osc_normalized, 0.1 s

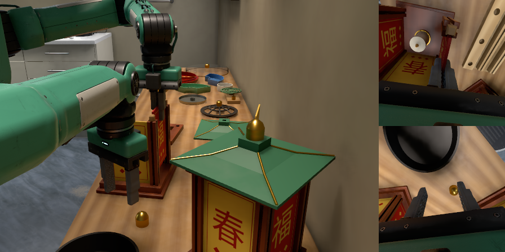R 459 -135 129, 0 1 -100, -77 64 1, 56. L 514 121 191, 0 0 -100, 98 -19 0, 4. Base. Camera 582 -688 472, 1 93 -36, 100 -1 0

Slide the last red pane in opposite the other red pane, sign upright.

[0.000, 0.000, 0.000, 0.000, 0.000, 0.000, -0.01, -0.001, 0.006, -0.040, 0.000, 0.000, 0.000, 0.89, 0.000, 0.000, 0.000]
